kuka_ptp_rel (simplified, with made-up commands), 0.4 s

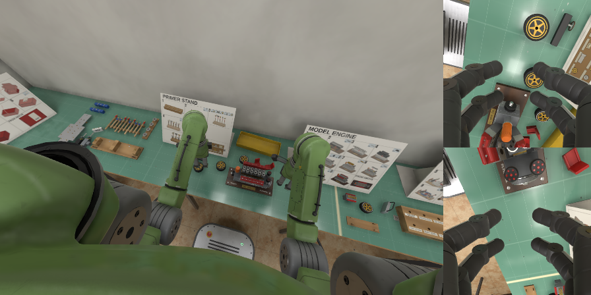R joints -4 -29 61 86 106 163 124, 403 -182 191, -1 -2 -100, 97 -23 0, 31, tips 19 -23 146, 18 24 147, -18 23 147, -18 -23 147. L joints -1 -37 73 77 61 -149 -103, 402 188 192, 0 0 -100, 97 26 0, 31, tips 18 24 147, 18 -23 147, -18 -23 146, -18 23 146. Torso joints 819. Base. Camera 97 16 851, 50 13 -85, 26 -97 0

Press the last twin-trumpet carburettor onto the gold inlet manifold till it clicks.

R: PTP_REL {A1 1.78, A2 -0.50, A3 0.11, A4 0.68, A5 0.72, A6 0.18, A7 -0.72}
L: PTP_REL {A1 -0.13, A2 -0.10, A3 0.07, A4 0.06, A5 -0.03, A6 -0.02, A7 0.13}
L: GRIP(30.7)
